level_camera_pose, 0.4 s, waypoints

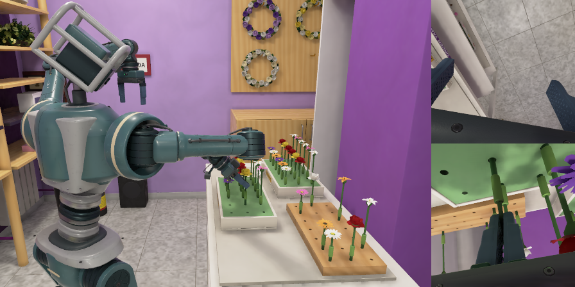R 118 490 1170, 71 70 2, -3 1 100, 4. L -339 174 1299, 0 100 0, -83 0 55, 110. Base. Camera 639, 0 26 96, 100 0 0
R529623542571570502497501600004 L415543575500600500417500555110 B500500500

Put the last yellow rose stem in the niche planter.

R529630542571570502496501600000 L416544575500600500417500555110 B501500500
